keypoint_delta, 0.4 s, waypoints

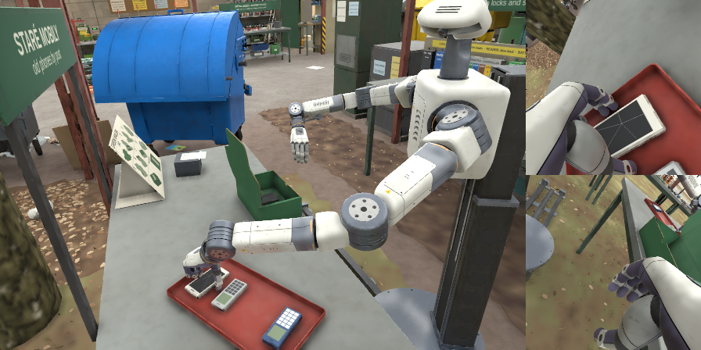R 145 648 1443, 0 99 -14, 3 -14 -99, 52, tips 15 13 124, 21 80 125, 4 80 126, -13 80 121, -28 83 109. L -195 680 733, -1 100 1, 75 2 -66, 72, tips 15 -4 125, 24 -91 126, 6 -91 125, -10 -40 65, -22 -39 59. Base. Camera 1499, -3 45 89, 100 6 0

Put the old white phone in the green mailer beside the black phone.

R500500500501501505501500496t500500500i500500500m500500500r500500500l500499500 L500499500495500505505500496t500497500i500505500m500504500r500500500l501500501 B500500500
